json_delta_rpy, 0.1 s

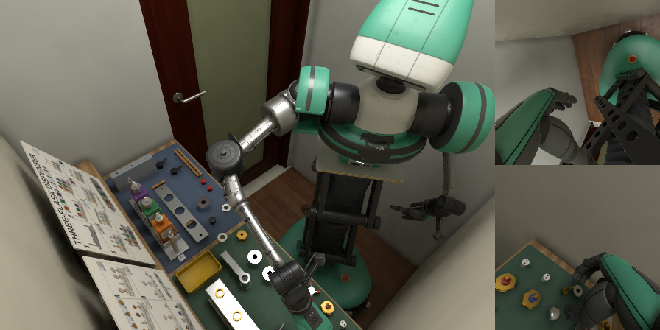R 545 -112 974, -1 0 -100, 59 81 0, 43, tips 14 18 124, 24 76 126, 6 76 125, -10 40 66, -21 39 59. L 26 209 834, -37 -74 -56, 25 -66 71, 96, tips 15 12 123, 21 -106 124, 4 -106 125, -13 -107 122, -28 -104 102. Base. Camera 766 -238 1846, -64 -13 -76, -19 98 0

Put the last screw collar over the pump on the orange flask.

{"right": {"position": {"x": 16.9, "y": 2.0, "z": -12.3}, "rotation": {"roll": 0.0, "pitch": 0.0, "yaw": -0.6}}}
